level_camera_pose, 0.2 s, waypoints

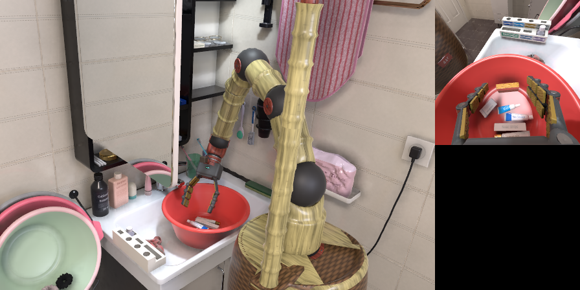R -24 822 1275, -26 74 -62, -91 4 42, 94. Camera 971, 3 40 92, 100 -6 0
R494705569474574438409504542094

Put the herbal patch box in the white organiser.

R495715570473572436408500539094
